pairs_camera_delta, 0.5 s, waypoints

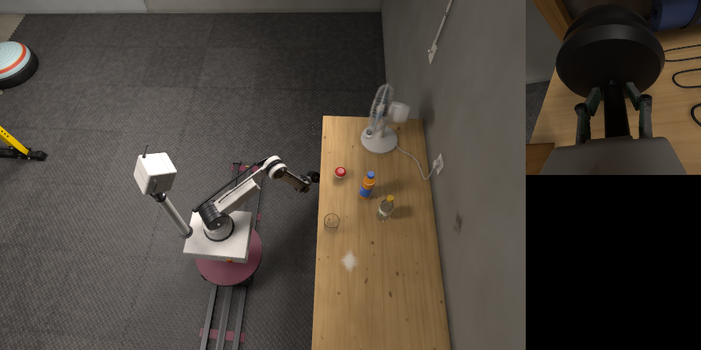R 563 90 2535, 89 31 32, -12 86 -50, 49. Base. Camera 2349, -9 -51 -86

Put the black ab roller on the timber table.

position x=+1 y=+0 z=+0 rotation rx=+0.0 ry=-0.1 rz=+0.0 grip=-21
